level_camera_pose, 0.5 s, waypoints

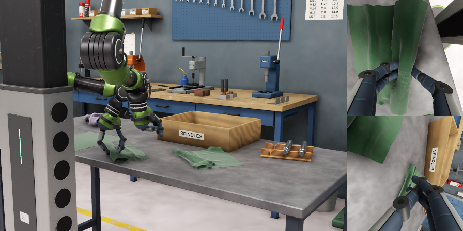R -62 356 1607, 42 71 56, 35 -70 62, 0, tips 0 30 138, 12 23 154, -12 9 148. L -242 437 1690, 8 100 3, -92 9 -38, 24, tips 0 20 145, 12 -21 147, -12 -21 147. Base. Camera 458, 0 17 99, 100 0 0
R485589652542571556535430562000t500500500i500500500m500500500 L440609673508600503408509462024t500500500i500500500m500500500 B500500500

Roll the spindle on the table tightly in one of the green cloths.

R484589652t500505496i500494499m500503501 L439609672508600503409508460008t500483494i500514496m500514495
